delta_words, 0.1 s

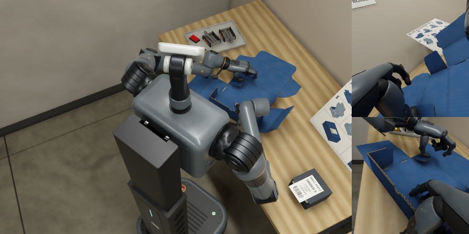R 233 1391 872, -35 92 -17, 22 26 94, 75, tips 16 -17 118, 29 104 124, 6 44 75, -13 40 67. L 302 1371 1095, 52 85 -10, -84 53 11, 29, tips 17 -15 108, 27 -78 109, 6 -44 75, -13 -40 67. Base. Camera 2219, -4 84 54, 100 5 0

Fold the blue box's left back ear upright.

R left 1 down 17 near 8 tipnear 5 tipleft 1 close 15t500500500i499487503m500500500r500500500 L left 22 up 34 away 12 tipaway 1 cw 7 tipleft 5 open 1t501501500i500500500m500500500r500500500 B500500500
